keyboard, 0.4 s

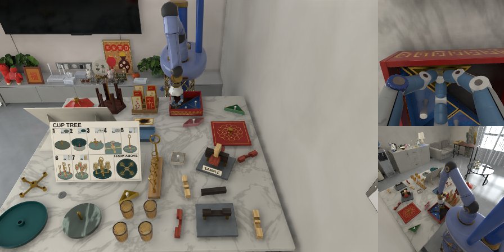R -86 979 1390, -6 100 5, 49 -1 87, 9, tips 0 -15 146, 11 6 146, -9 5 146. Base. Camera 1027, 0 64 77, 100 0 0

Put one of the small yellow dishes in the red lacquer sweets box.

> r6 s1 z5 thumb 0 -10 3 index 10 8 5 middle -8 5 4
